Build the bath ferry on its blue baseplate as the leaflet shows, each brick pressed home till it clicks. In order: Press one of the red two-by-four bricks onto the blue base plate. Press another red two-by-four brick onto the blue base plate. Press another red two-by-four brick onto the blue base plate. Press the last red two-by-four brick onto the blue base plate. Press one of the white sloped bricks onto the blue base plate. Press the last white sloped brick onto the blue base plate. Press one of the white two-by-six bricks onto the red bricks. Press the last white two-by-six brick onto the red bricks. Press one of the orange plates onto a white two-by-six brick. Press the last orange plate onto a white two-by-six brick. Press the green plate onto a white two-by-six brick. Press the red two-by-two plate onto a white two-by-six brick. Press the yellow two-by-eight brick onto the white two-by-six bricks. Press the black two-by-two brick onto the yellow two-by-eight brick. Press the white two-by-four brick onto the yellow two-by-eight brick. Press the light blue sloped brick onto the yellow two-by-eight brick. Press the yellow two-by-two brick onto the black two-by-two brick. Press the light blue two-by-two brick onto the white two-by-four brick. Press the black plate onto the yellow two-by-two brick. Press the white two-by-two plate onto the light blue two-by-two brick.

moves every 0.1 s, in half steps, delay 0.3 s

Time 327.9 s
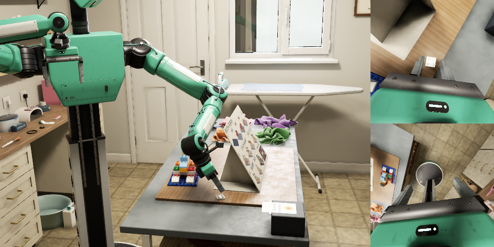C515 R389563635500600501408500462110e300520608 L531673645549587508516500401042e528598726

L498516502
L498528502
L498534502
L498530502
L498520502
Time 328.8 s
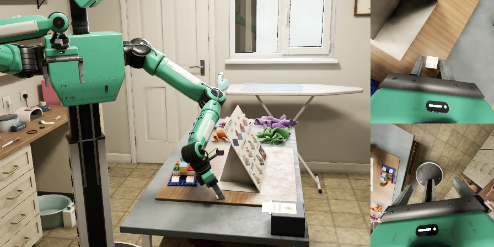C515 R389563635500600501408500462110e301520608 L531681645549587508516500401042e526602725

hold
hold
hold
L498496502
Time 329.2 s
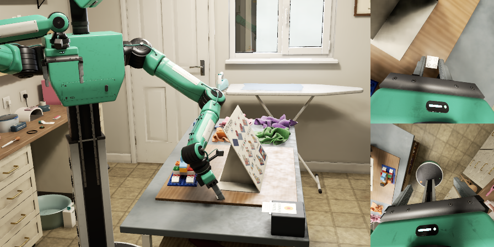C515 R389563635500600501408500462110e301520608 L531681645549587508516500401031e525602725

L498484500
L500472500
L500470502
L498476502
L498482500
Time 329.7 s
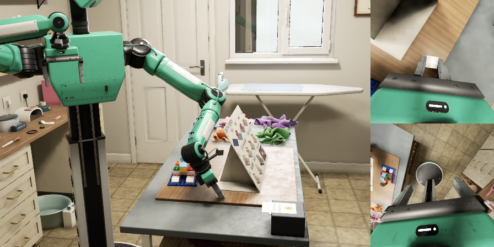C515 R389563635500600501408500462110e301520608 L531679645549587508515500401031e526602725

L496484500
L480482502
L460476504
L435460514500504500500e502494496
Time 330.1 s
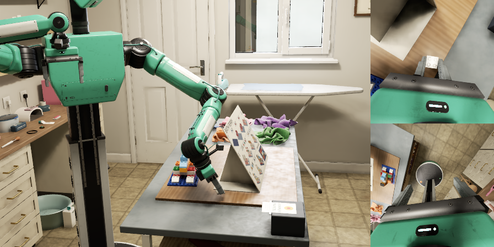C515 R389563635500600501408500462110e301520608 L531675645549587508516500401031e527600726

L416446529500506500500e507490505
L417438560500510500500
L427438587500514500500
L443442605500518500500
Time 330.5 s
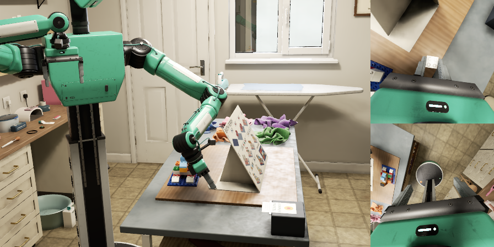C515 R389563635500600501408500462110e301520608 L521669647550587507514500401031e527599726

L454448616502518500500
L463456624502518500500
L465464626502518500500
L464476618502514500500
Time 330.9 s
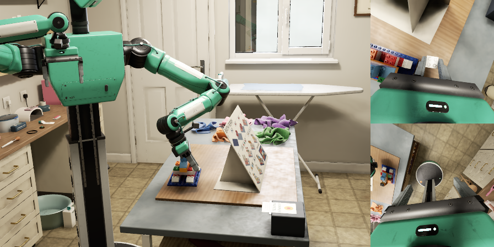C515 R389563635500600501408500462110e300519608 L506656665550587500502499400031e532595736

L463488606502512500500
L471496581502508500500
L479502554500506500500
L488510527
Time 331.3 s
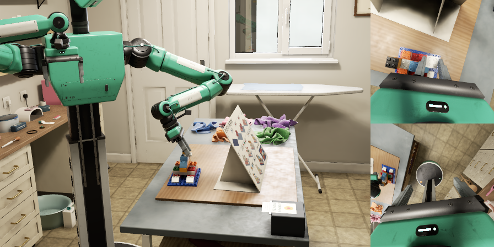C515 R389563635500600501408500462110e300520608 L499650690550586495491500400031e536587754

L495518510
L498514502
L498508502
hold
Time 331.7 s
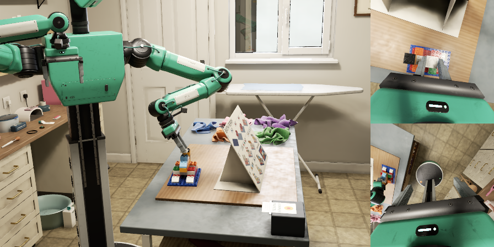C515 R389563635500600501408500462110e301520608 L495651699550586493487500401031e537584761

hold
hold
L498498500
hold
hold
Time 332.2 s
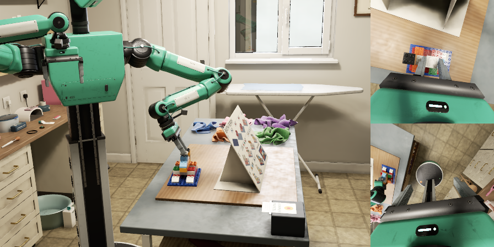C515 R389563635500600501408500462110e301520608 L495653700550586493487500401031e536585761

L496504502
L496508502500500498500
L496510502
L498508502
L498504502
hold
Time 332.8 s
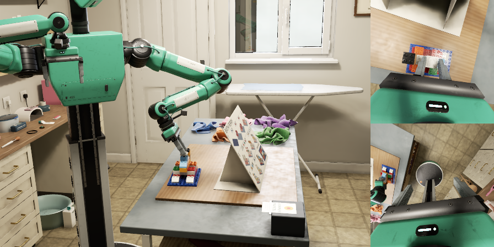C515 R389563635500600501408500462110e301520608 L495654700550586493487500401031e536586761

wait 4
L498500500500500502500
hold
L498504500
L498514500
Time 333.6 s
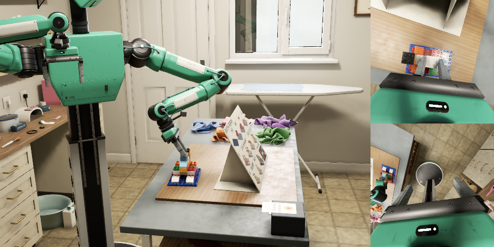C515 R389563635500600501408500462110e301520608 L495655700551586493487500401031e536586761

L498524500
L498526500
hold
L498506502
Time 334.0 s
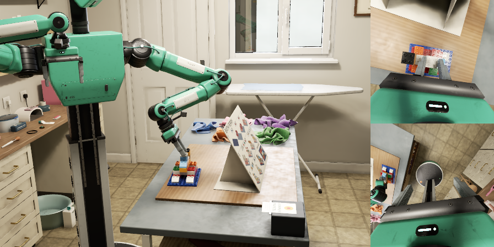C515 R389563635500600501408500462110e301520608 L495655700551586493487500401031e536587761

L500488502
L500486502
hold
L496494502
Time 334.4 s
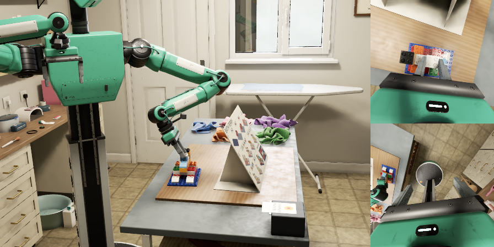C515 R389563635500600501408500462110e301520608 L495657700551586494487500401031e535588760

hold
hold
hold
L498498502500500500511
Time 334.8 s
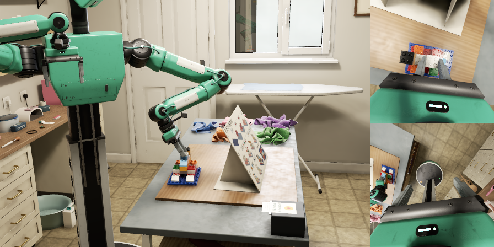C515 R389563635500600501408500462110e301520608 L495656700550586493487500401031e536587761

L498498502
hold
hold
L498496500
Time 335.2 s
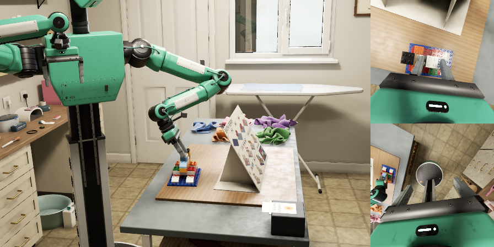C515 R389563635500600501408500462110e301520608 L495656699550586493487500401042e536587761

L498486500
L498470500500500502500
L500446496501500514500
L503426488504500528500
L508418477508500541500
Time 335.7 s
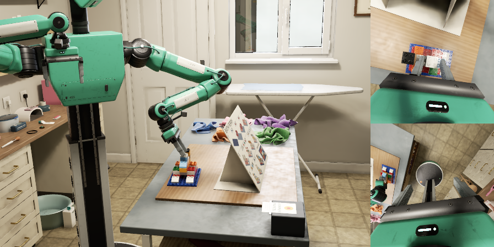C515 R389563635500600501408500462110e301520608 L495654699550587493487500401042e536586761

L509420467506500550500
L508434459504500548500
L507452461505500538500
L505460467504500528500
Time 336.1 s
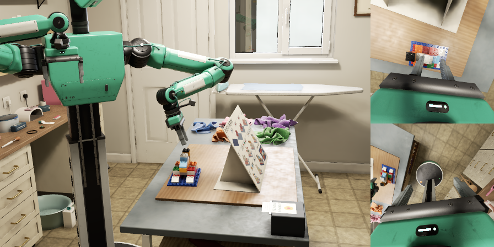C515 R389563635500600501408500462110e301520608 L496639696529596497487501401042e539574765

L504464476502500520500
L503476488501500512500
hold
hold
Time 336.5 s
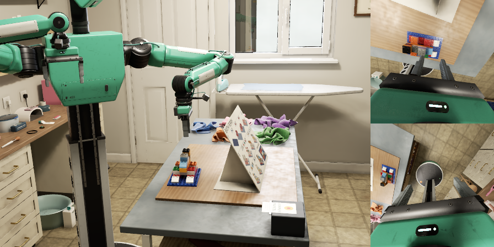C515 R389563635500600501408500462110e301520608 L498629688503600500487500401042e541565768

hold
hold
L498498500
hold
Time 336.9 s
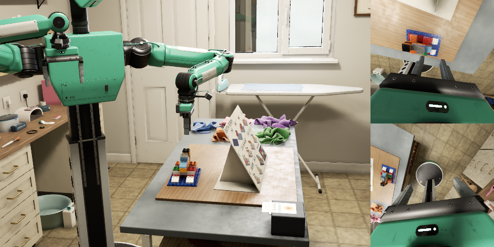C515 R389563635500600501408500462110e301520608 L498627687500600500487500401042e541564768

hold
hold
hold
hold
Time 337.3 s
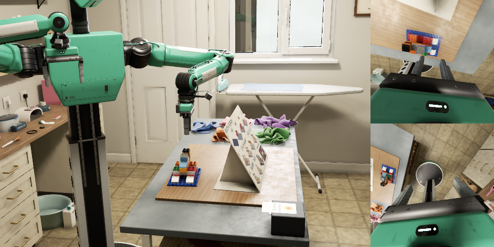C515 R389563635500600501408500462110e301520608 L498627687500600500487500401042e541564768

hold
hold
hold
hold
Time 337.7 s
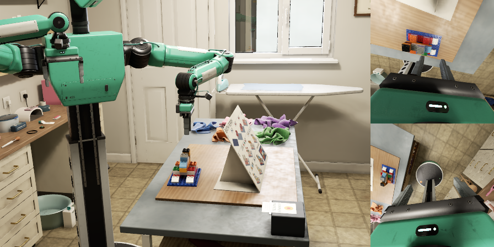C515 R389563635500600501408500462110e301520608 L498627687500600500487500401042e541564768

done
